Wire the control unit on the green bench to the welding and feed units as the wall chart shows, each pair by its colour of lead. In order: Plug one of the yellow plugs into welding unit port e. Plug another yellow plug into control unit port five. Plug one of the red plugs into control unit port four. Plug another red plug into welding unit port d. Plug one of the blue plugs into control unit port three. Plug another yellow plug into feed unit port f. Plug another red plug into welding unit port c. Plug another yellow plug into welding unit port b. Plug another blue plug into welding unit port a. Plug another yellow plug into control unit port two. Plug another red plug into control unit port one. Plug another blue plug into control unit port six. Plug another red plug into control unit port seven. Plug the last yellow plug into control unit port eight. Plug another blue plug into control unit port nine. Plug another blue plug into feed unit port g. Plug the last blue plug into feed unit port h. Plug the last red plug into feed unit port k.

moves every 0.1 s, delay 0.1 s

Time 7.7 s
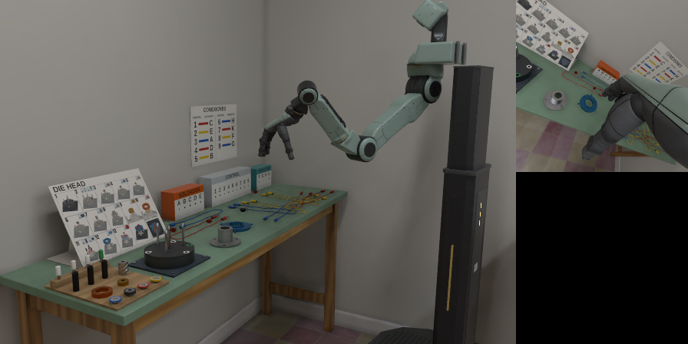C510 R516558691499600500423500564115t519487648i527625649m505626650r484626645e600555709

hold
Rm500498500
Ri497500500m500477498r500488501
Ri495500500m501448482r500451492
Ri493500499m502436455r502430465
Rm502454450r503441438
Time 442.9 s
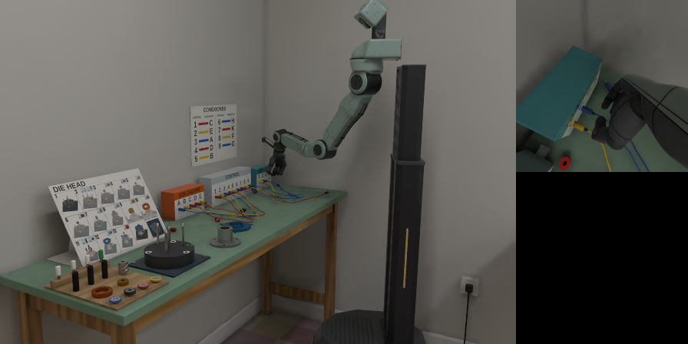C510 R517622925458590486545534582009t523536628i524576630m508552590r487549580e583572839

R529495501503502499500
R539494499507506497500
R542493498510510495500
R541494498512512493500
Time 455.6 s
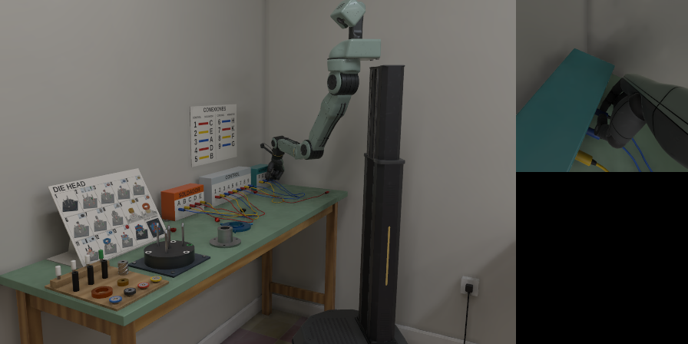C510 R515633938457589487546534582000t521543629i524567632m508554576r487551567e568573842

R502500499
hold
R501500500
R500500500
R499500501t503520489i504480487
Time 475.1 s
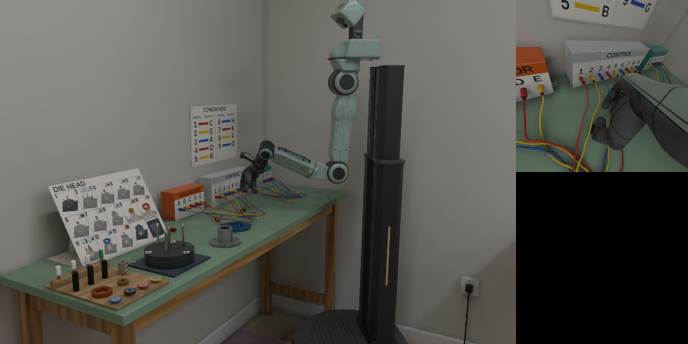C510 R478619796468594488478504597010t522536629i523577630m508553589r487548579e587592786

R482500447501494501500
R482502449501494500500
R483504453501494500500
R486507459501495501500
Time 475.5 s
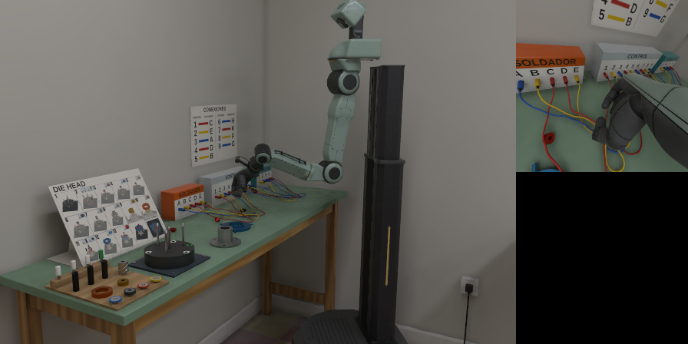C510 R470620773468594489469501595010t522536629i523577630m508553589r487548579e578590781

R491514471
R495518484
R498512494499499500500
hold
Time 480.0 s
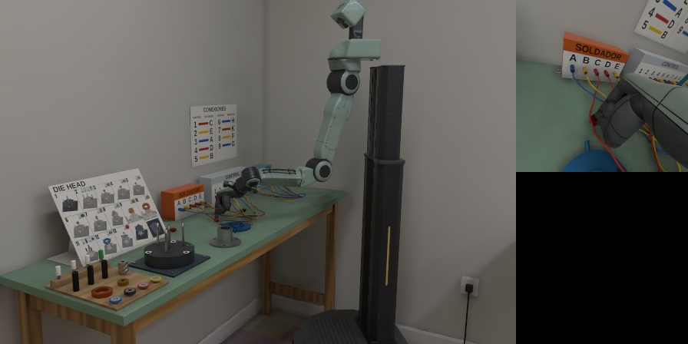C510 R454636757466594497454486588000t527552597i523557649m508553590r486548580e567587773

R501499501
R502497502
R505494504
R509491507
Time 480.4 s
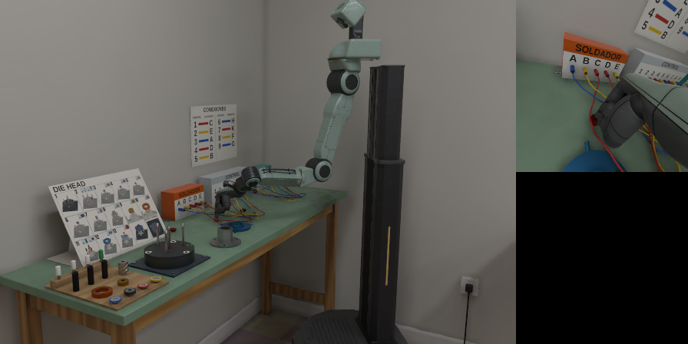C510 R455635757466594497454486588000t527552597i523556648m508553590r486548580e568588774

R512486510
R515481512
R516479512
R513482511
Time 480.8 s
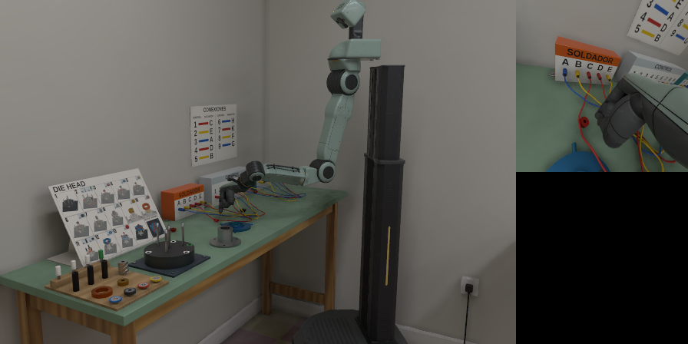C510 R460628762466594497454486587000t527552597i523556648m508553590r486548580e575589778

R508488507
R503496503
hold
hold
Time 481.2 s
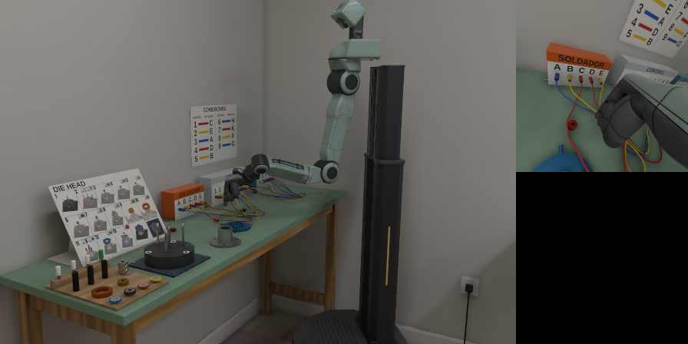C510 R464624764466594497454486587000t527552597i523556648m508553590r486548580e576590779

hold
hold
Rt500501502i499505502
Rt499499519i497522505
Rt496480544i496540505
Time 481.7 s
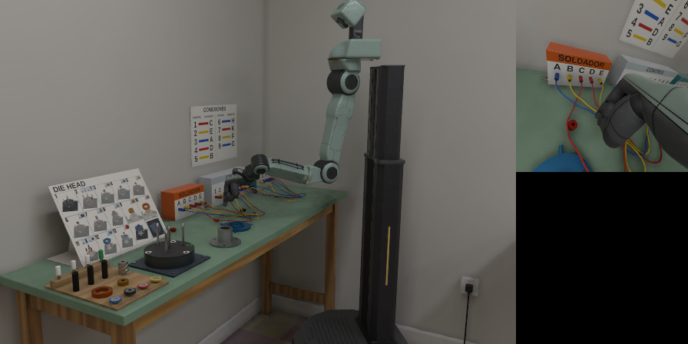C510 R463624764466594497454486588000t527553602i522562650m508553590r486548580e576590779

Rt493446548i497558499
Rt494441530i499549495
Rt497456507
Rt499481498
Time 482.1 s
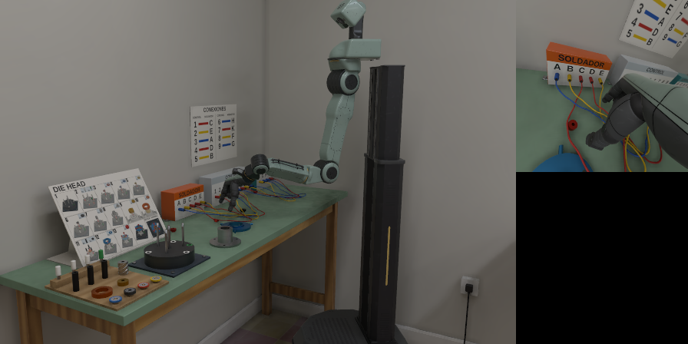C510 R463624764466594497454486588072t520495649i520618650m508553590r486548580e576590779

Rt500492498
hold
R500500500500499500500t500507501i500498500
R499500500499497499500t500511501i500494500
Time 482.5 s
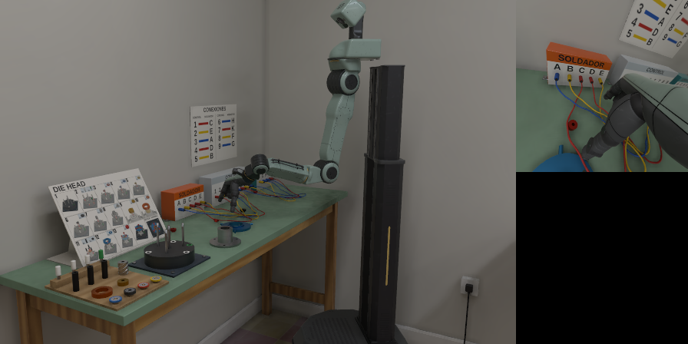C510 R463624764466594497453486587078t520489648i520620650m508553590r486548580e576590779

R497501499498495499500t500513501i500492500
R495502498498492499500t500511500i500493499
R494503497497490499500t500511500i500492499
R493503496496488499500t499511500i499491500
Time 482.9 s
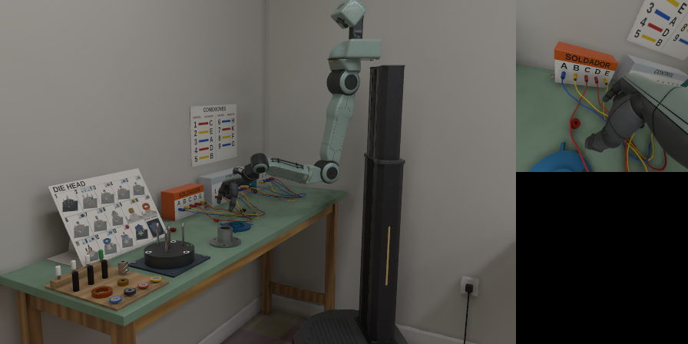C510 R461625763469595490443490582057t520505649i520609650m508553590r486548580e577590780

R492503496496486499500t500511500i500490500
R491504497496485498500t500511500i500490500
R491504497496486498500t500510500i500489500
R492503496496488498500t500510500i500489500
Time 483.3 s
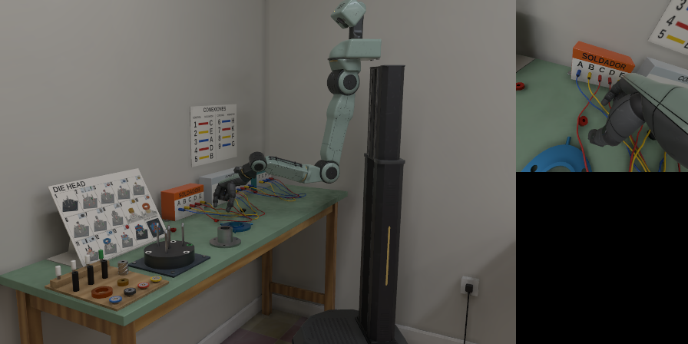C510 R458626761475595479427496568037t520518649i520596650m508553590r486548580e577590782

R494502497497490499500t500509500i500489500
R496501498498493499500t500499500i500498500
R498501499498495499500t501513497i502485497m500500498r500500498
Rt500499500i500498500m500500501r501500500
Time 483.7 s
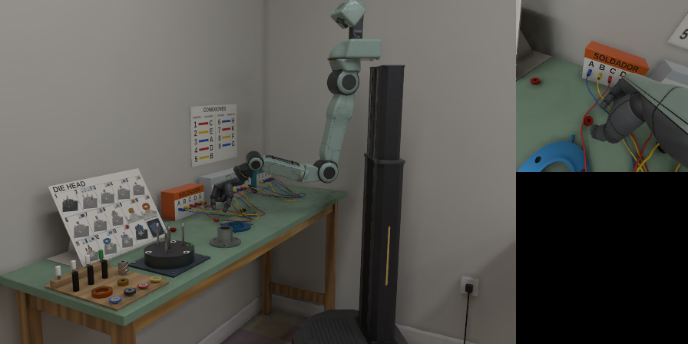C510 R456627760480594472419500559024t520525648i520586650m508552589r486548579e576590783

Rt500502500i500498500m500500501r500500501
Rt500505500i500495500m500500501r500500501
Rt502521496i503480495m500500496r500500497
Rt499499500i499501500m500501500r500500501
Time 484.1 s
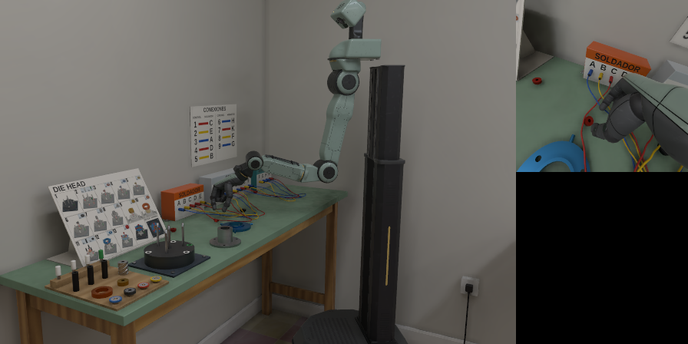C510 R456627760480594472419500558009t520535647i521575648m508552589r487549579e576590783

Rt499494502m500500501r500500501
Rt499490502i498512503
Rt500497501
hold
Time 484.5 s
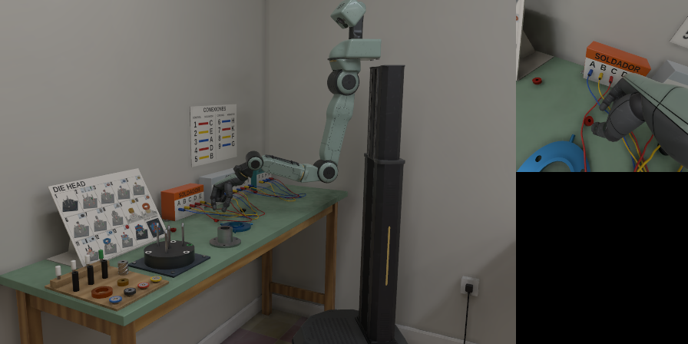C510 R456627760480594472419500558019t519530649i520583650m508552590r487548580e576590783

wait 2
R498505498500498500500
R497509497500497500500
R497512497500498500500
R496513496
